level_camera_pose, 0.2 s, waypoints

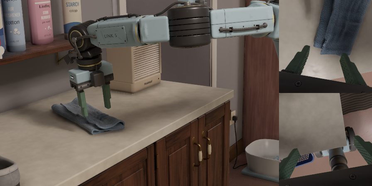R 177 239 1662, 0 100 0, 59 0 80, 110. L -135 380 1239, 6 99 11, 83 -12 55, 62. Camera 1294, -1 27 96, 100 4 0
R544560665500600500559500580110 L466595560506599511583488555062

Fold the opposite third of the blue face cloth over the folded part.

L470585554499600506583497556076
